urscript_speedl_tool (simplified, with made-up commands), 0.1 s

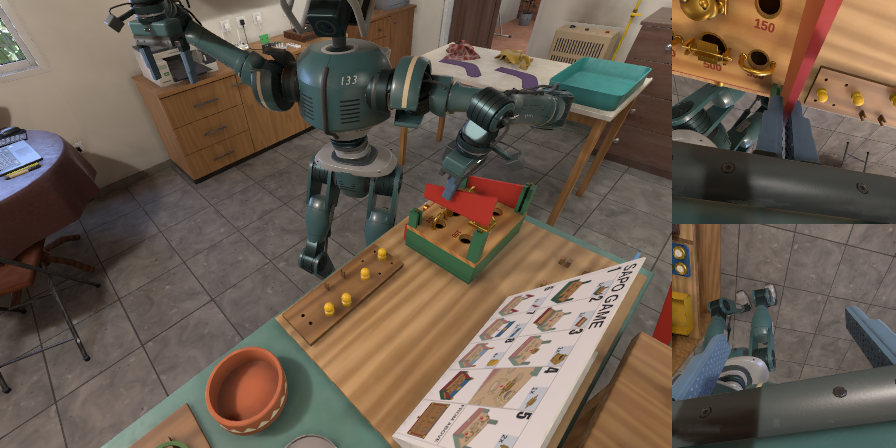R -417 267 855, 0 100 0, -92 0 39, 110. L 225 476 601, -14 98 14, -71 0 -71, 5. Base. Camera 712, -4 68 73, 100 7 0

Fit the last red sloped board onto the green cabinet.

right: speedl(in_tool([0.000, 0.000, 0.000, 0.00, 0.00, 0.00]), a=5)
right: rq_move(0)
left: speedl(in_tool([-0.018, 0.002, 0.002, 0.01, -0.01, 0.06]), a=5)
left: rq_move(255)
set_base([0.000, 0.000, 0.00])
